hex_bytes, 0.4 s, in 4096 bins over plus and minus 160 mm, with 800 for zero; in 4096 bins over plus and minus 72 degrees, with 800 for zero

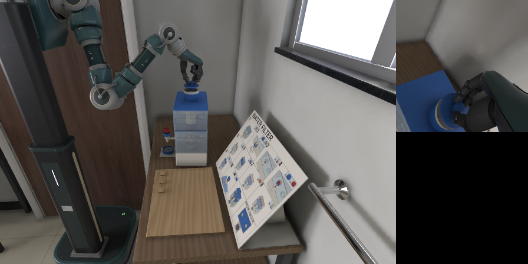R -28 267 919, 0 100 0, 87 0 50, 13, tips 15 32 124, 24 60 125, 6 60 125, -10 43 56, -22 42 51. Base. Camera 628, 0 49 87, 100 0 0

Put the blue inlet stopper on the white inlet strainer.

7EC7F08107E8812800FE9800800800800800800800800800800800800800800800800800800
